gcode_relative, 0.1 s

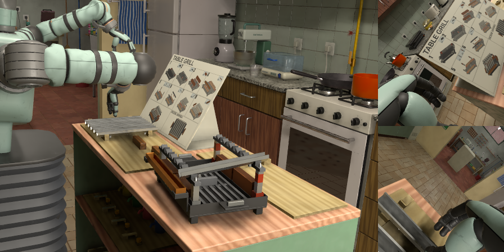R 412 186 940, 0 0 -100, 0 100 0, 27, tips 12 20 104, 18 59 106, 3 59 106. L 509 371 1117, 0 -1 -100, -90 44 0, 40, tips 13 -13 104, 18 -65 105, 3 -66 105. Base. Camera -73 -1350 1340, 44 85 -27, 89 -45 4

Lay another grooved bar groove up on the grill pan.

T1 G91 G1 X-0.1 Y-0.4 Z-2.8 A0.2 B0.1 C0.0 S26.7
T2 G91 G1 X0.0 Y0.0 Z0.0 A0.0 B0.0 C0.0 S39.9
